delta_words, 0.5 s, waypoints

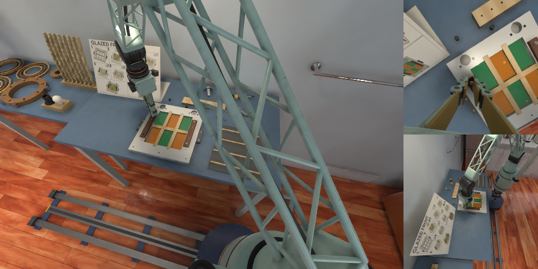R -268 670 616, 0 100 -1, 59 -1 -81, 16. Base. Camera 1582, 0 82 57, 100 0 0

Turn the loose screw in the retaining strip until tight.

R right 14 down 1 away 6 tipaway 0 close 1 B500500501
